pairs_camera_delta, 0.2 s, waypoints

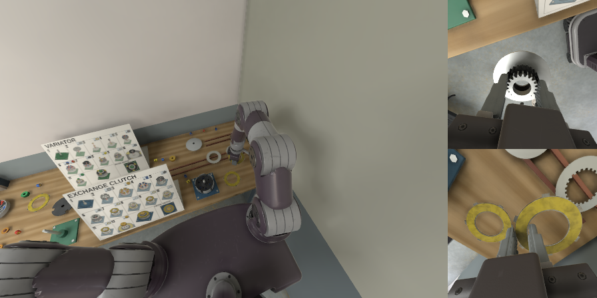R 67 74 951, -1 57 82, 29 -78 55, 21. L -634 479 653, 1 57 82, 99 11 -8, 45. Base. Camera 1755, 0 -57 -82

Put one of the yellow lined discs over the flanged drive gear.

R: position x=-1 y=+0 z=+0 grip=-11 | L: position x=-1 y=-19 z=-29 grip=-12 | base forward=+0 left=+0 turn_left=+0.0
